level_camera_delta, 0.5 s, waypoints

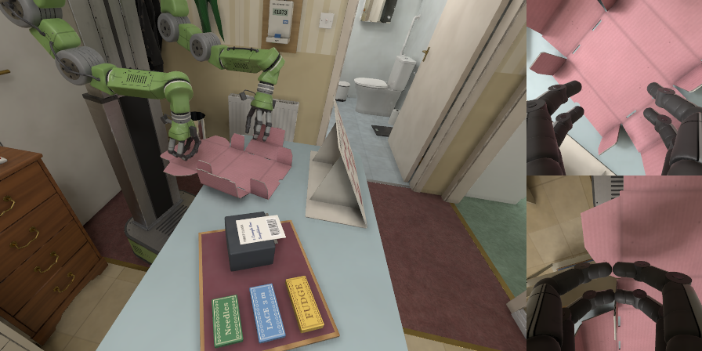R -255 482 729, -5 100 6, 44 -3 90, 0, tips 19 -10 131, 18 7 131, -18 7 131, -18 -7 131. L -4 415 804, -17 93 -31, -34 24 91, 79, tips 19 47 146, 18 -48 147, -18 -48 147, -18 48 147. Base. Camera 553, 4 61 79, 100 -6 0

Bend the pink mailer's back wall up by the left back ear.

R502542500497499504500t500503499i500494498m500493497r500506497 L497555490504454518501t500501500i500500500m500500500r500500500 B500500500
